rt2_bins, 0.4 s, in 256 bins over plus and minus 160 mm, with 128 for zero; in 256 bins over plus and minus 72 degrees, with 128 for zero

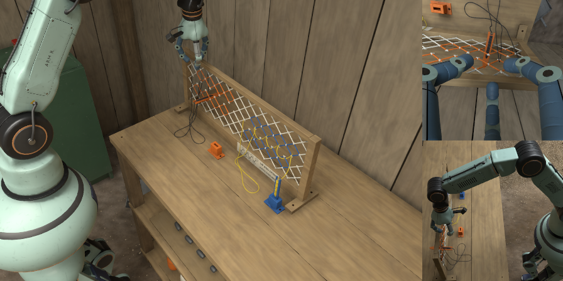R 546 69 1106, 3 5 -100, 38 92 5, 40, tips 0 -36 147, 21 12 146, -21 12 147. Base. Camera -58 -832 1742, 44 59 -68, 80 -60 -1

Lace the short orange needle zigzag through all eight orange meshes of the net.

0 178 127 134 124 129 215 183 128 128 128 128 128 128 128 128 128 128 128 128
